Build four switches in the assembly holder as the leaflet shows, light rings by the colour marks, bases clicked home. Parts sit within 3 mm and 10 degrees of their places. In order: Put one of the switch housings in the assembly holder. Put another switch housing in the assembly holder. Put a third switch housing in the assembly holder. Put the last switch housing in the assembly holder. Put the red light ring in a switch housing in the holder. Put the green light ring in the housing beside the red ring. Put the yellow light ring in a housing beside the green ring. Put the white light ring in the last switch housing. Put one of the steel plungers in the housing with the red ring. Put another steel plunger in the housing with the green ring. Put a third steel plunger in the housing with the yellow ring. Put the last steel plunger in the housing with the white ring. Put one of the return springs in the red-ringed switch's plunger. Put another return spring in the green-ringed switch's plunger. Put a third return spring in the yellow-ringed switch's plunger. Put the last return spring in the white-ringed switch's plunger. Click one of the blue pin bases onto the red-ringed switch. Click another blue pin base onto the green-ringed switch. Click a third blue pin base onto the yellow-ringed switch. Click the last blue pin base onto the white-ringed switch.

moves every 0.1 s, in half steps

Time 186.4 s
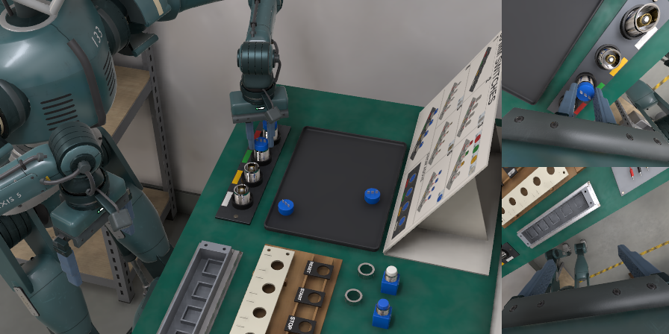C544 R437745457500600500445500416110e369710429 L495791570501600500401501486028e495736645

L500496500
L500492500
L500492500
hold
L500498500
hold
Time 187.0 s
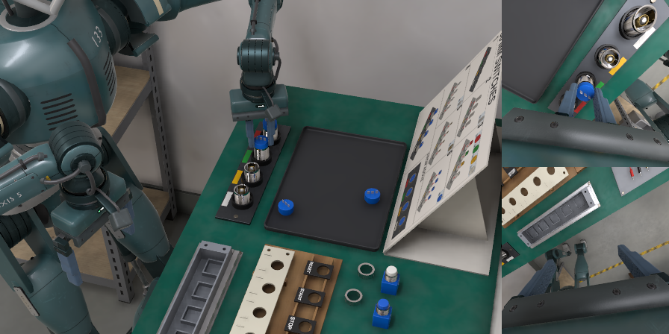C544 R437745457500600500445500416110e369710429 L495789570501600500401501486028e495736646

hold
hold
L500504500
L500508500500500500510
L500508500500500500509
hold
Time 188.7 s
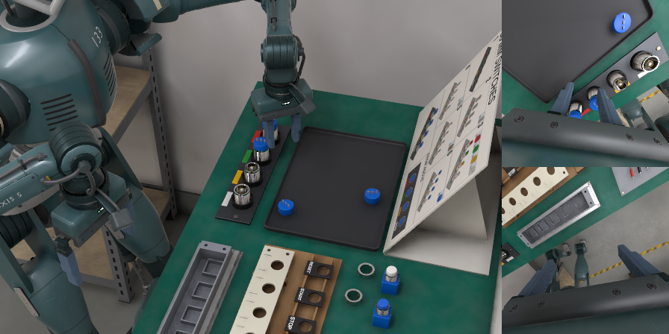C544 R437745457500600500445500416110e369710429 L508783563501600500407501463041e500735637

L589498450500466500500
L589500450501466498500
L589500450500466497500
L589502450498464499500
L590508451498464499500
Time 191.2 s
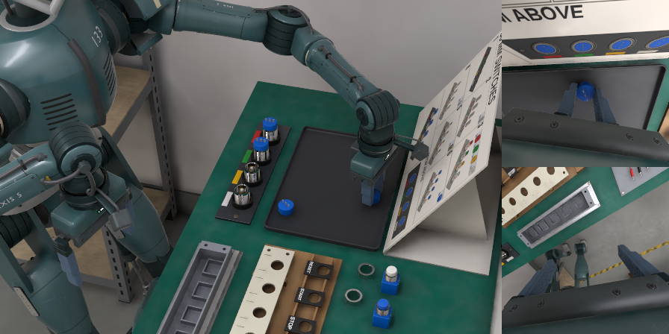C544 R437745457500600500445500416110e369710429 L549798539501600500447501415029e508742602

L500498500
L500484500
L498466499
L487450502500502500500
L472444508502504501500
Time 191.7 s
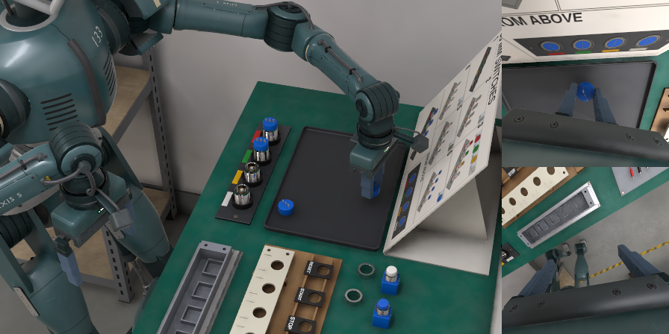C544 R437745457500600500445500416110e369710429 L548792539501600500446501416028e508740604

L447456512500508500500
L423478518500512500500
L407494525502514501500
L398498526502516501500e490500555
L396500526500516503500e490496552
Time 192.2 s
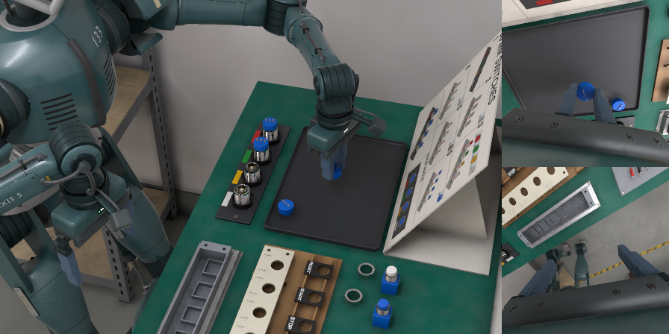C544 R437745457500600500445500416110e369710429 L528785545502600501437502422028e507739617

L393502526500516503500
L394502527500516503500
L396502526502516501500
L401502523502514501500
L411502521500514503500
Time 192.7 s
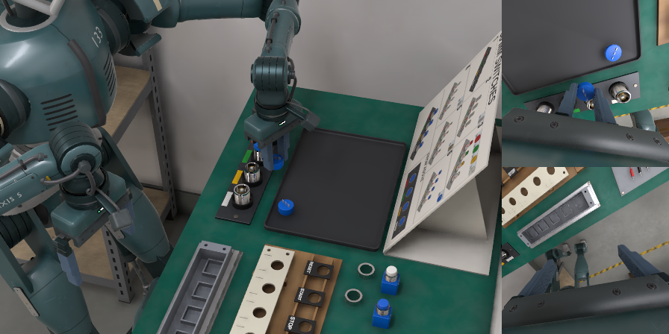C544 R437745457500600500445500416110e369710429 L500786552502600501426502432028e504740626

L436506516500510503500
L461510511500506500500
L480508504
L494504500
hold
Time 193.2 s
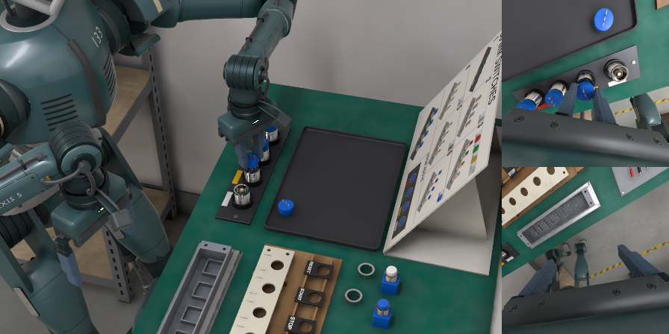C544 R437745457500600500445500416110e370710429 L490787555502600501423502436028e503741628

hold
hold
L501504498
L501508498
L500512500
L500512500
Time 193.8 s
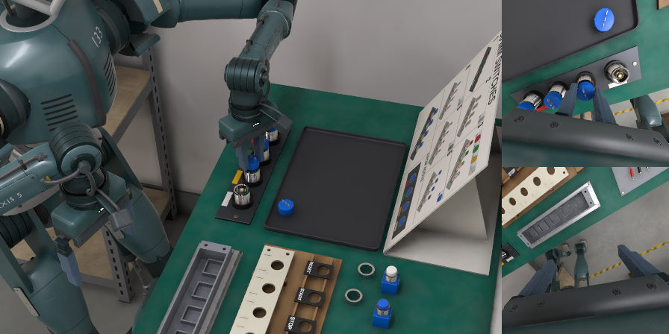C544 R437745457500600500445500416110e369710429 L490789554502600501423502436028e503742628

L500510500
L500510500
L500510500
L499512502
L499516502
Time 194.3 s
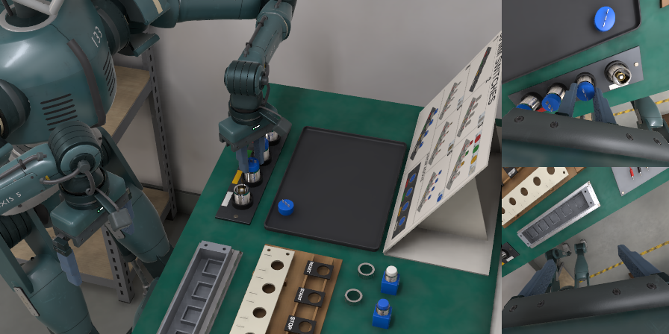C544 R436745457500600500445500416110e369710429 L490790554502600500423502436028e503743628

L499522502
L499526502500500503500
L499530502
L499526502
L499522502
L499518502
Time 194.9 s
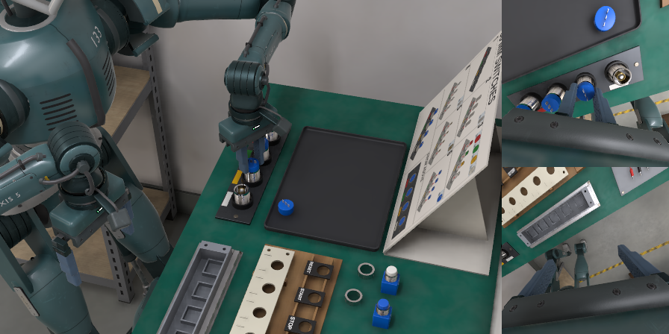C544 R436745457500600500445500416110e369710429 L490791554502600500423501436028e502743628

L500514500
L500510500
L500506500
L500502500
L500498500
L500494500
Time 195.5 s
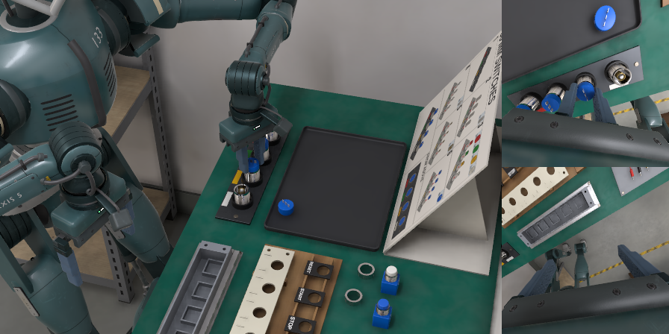C544 R437745457500600500445500416110e370710429 L490790554501600500423501436028e503743628

L500490500
hold
hold
hold
L500504500
L500508500500500500510
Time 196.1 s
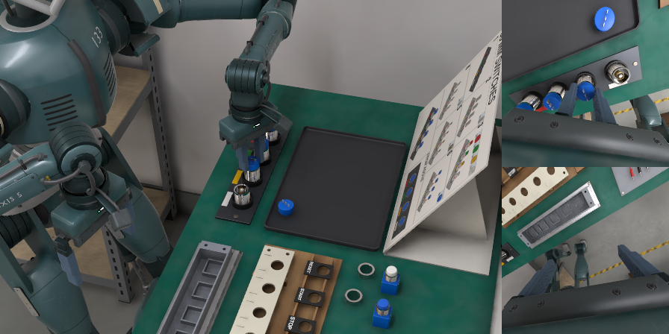C544 R437745457500600500445500416110e370710429 L490789554501600500423501436028e503742628

L500508500500500500509
hold
hold
L500498500
L500484500
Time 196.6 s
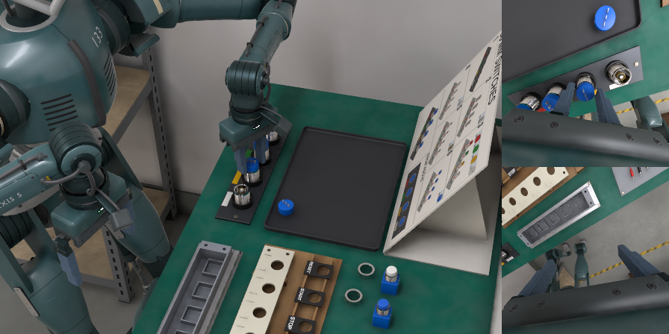C544 R437745457500600500445500416110e370710429 L490790554501600500423501436037e502743628

L500470500500500500504
L501466498
L504470493
L516482479
L529494464500498500500
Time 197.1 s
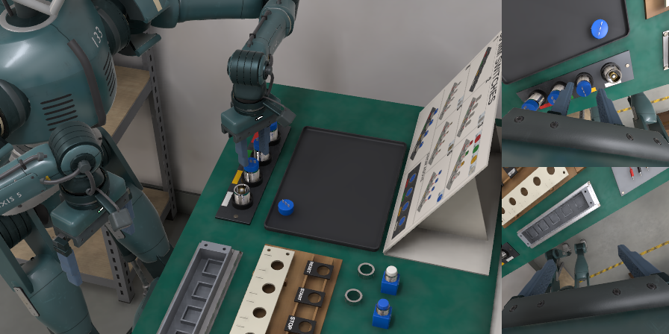C544 R437745457500600500445500416110e369710429 L493783551501600500423501436041e504740625

L544502446500496500500e515500449
L552508434e516502439
L552522431500498500500e513506437
L548538438500496500500
L535538456
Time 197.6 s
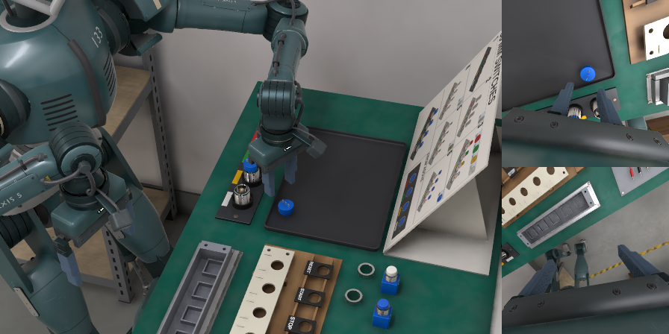C544 R437745457500600500445500416110e369710429 L505788535500600501425501434041e507742610

L521530473
L509516487
L503506497500500497500
hold
hold
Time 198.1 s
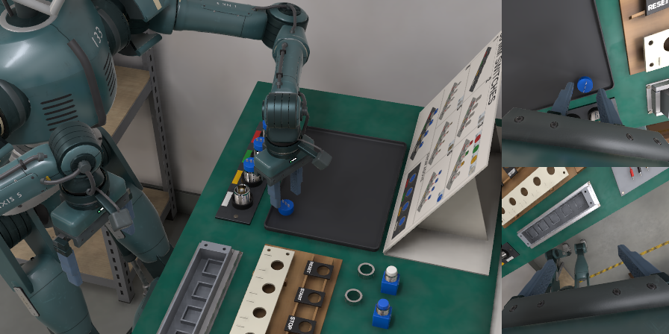C544 R437745457500600500445500416110e369710429 L507791532502600501425502434041e507744607

L502510501
L502520501
L500526500
L500526500
L500522500
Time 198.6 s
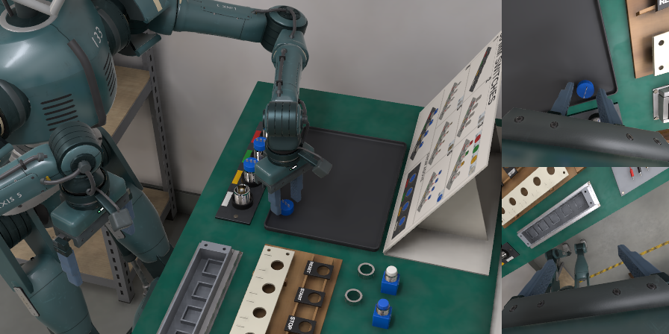C544 R437745457500600500445500416110e369710429 L507797532502600501425502434041e507746607

L500516500
hold
hold
L500500500500500500476
hold
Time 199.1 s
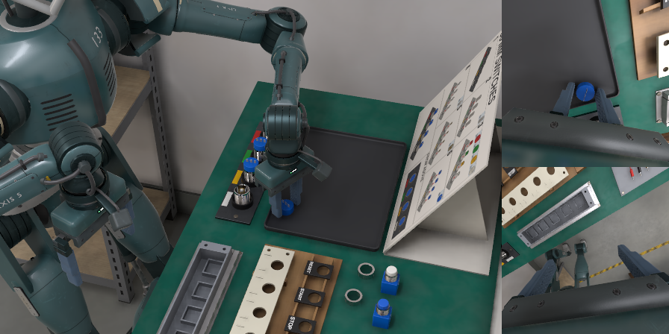C544 R437745457500600500445500416110e369710429 L507798532502600501425502434033e506747607

hold
hold
L500498500
L497486500500498500500
L496468502500494500500
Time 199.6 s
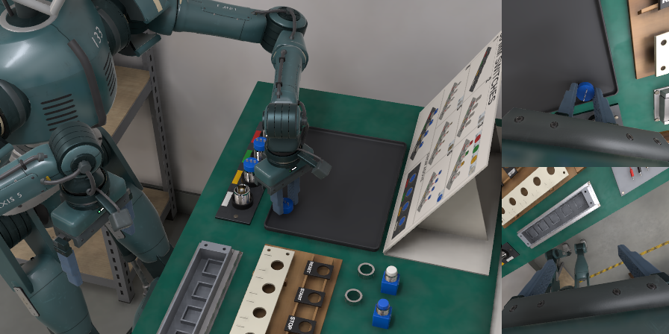C544 R437745457500600500445500416110e369710429 L507796532502600501426502433028e506746607

L489450504500484500500
L478442507500474500500
L463456513500468500500
L451476513499466502500
L443492517499466502500
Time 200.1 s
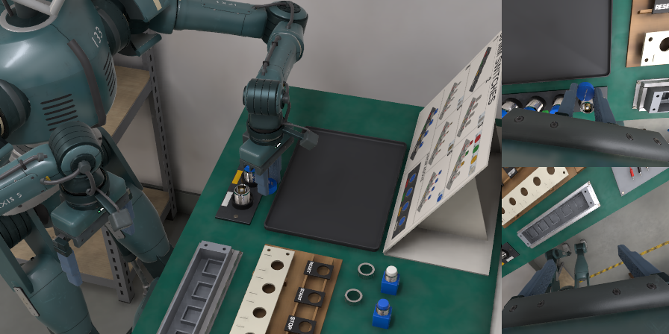C544 R437745457500600500445500416110e369710429 L498786535502600500446501416028e507744609

L440500517502468501500
L447502515502468501500
L458502511500468500500e499502502
L471504509500472500500
L482508506502478501500
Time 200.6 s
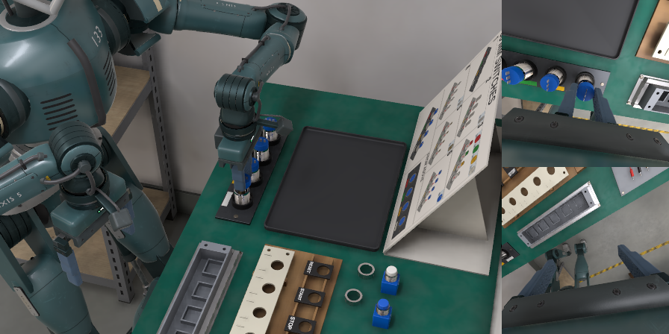C544 R437745457500600500445500416110e369710429 L486786539502600501472501404028e506745609

L493508502502488501500
hold
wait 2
L500502500
L500506500
L500510500
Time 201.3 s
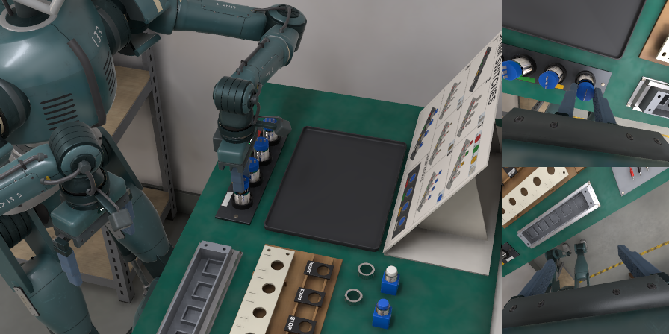C544 R437745457500600500445500416110e369710429 L486788539501600501475502403028e506746609

L501512498
L501512498
L500510500
L500510500
L500510500
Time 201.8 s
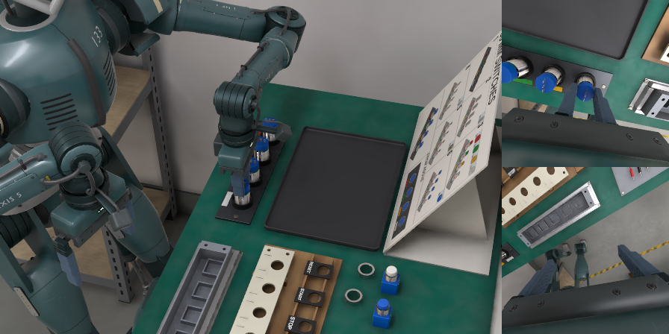C544 R437745457500600500445500416110e369710429 L486790539501600501475502403028e506748610

L500514500
L500520500
L500524500
L500526500
hold
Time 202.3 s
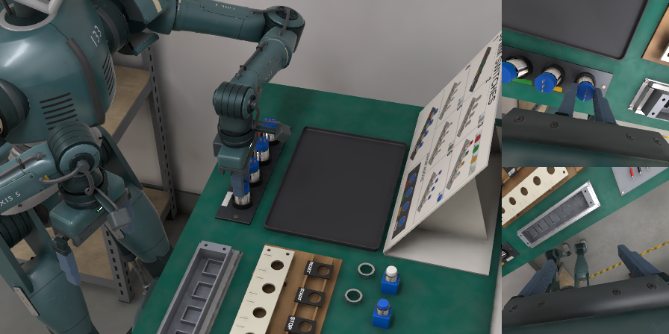C544 R436745458500600500445500416110e369710429 L486790539502600501475502403028e506748610

L500524500499500502500
L500520500
L500516500
L500512500
L500508500
L500504500
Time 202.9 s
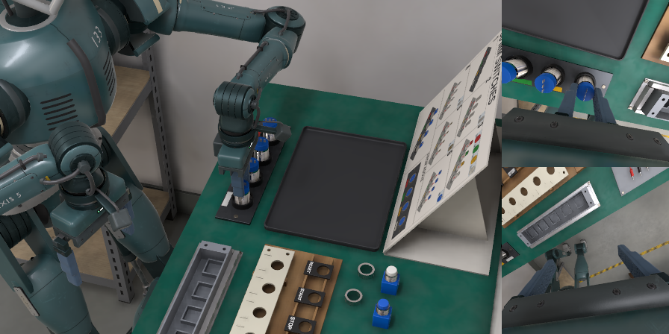C544 R437745457500600500445500416110e369710429 L486790539502600501475501403028e506748610

L500500500
L500496500
L500492500
L500492500
hold
hold
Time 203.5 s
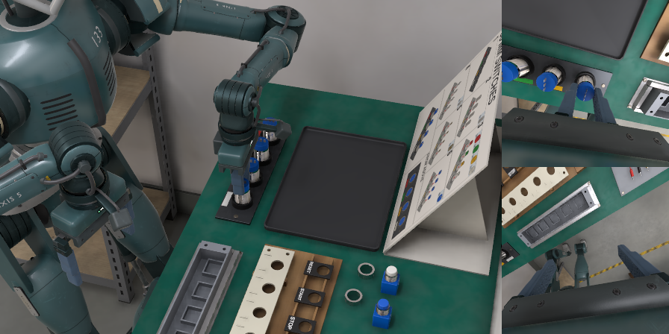C544 R437745457500600500445500416110e369710429 L486789539501600501475501403028e506747610

hold
L500504500
L500508500500500500510
L500506500500500500509
hold
hold
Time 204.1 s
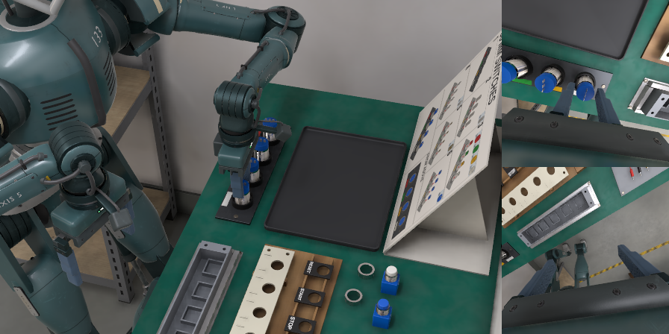C544 R437745457500600500445500416110e369710429 L486790539501600500475501403037e506748610

L500498500
L500486500
L502468501500500500540
L502448504500500500540e513456498
L506434508500500500540e514442502
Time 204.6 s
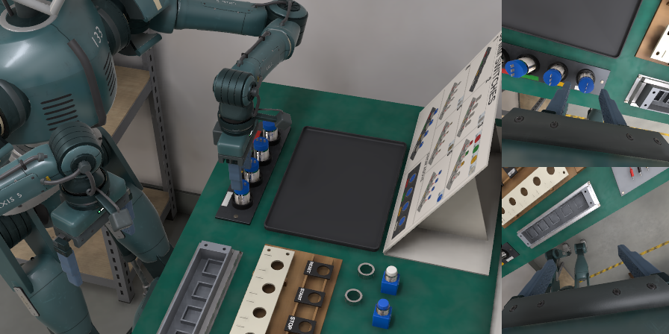C544 R437745457500600500445500416110e369710429 L486782539501600500475501403055e507743610

L511428518500500500540e511434515
L515428526500502500540e506436527
L516428530500502500540e501434530
L515430529502502501532e499444531
L511446520e499462520
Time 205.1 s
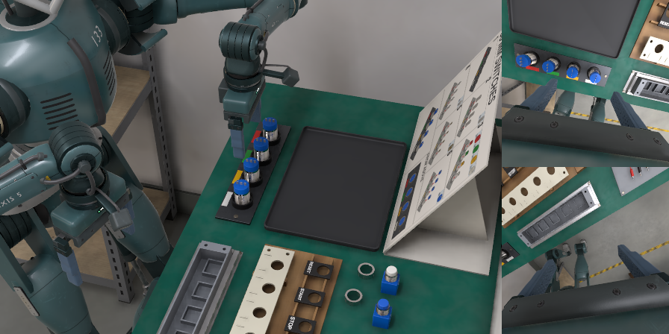C544 R437745457500600500445500416110e369710429 L490762546501600500474501404100e508726616

Re500502500 L506464511e498472511
L503482505
hold
hold
hold
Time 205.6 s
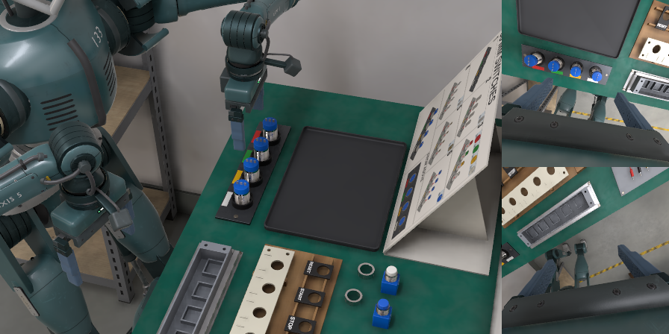C544 R437745457500600500445500416110e369710429 L490759547501600501473501404109e508723618

hold
hold
hold
hold
hold
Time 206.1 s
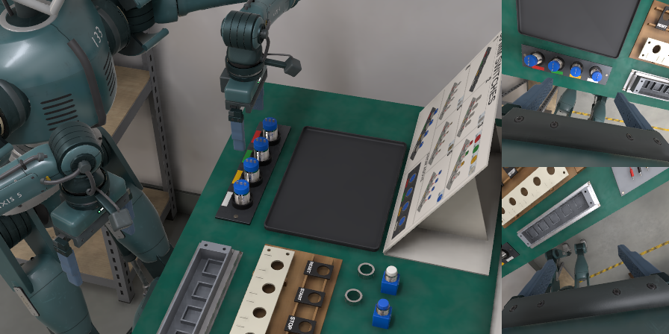C544 R437745457500600500445500416110e369710429 L490759547501600501473501404109e508723618

done
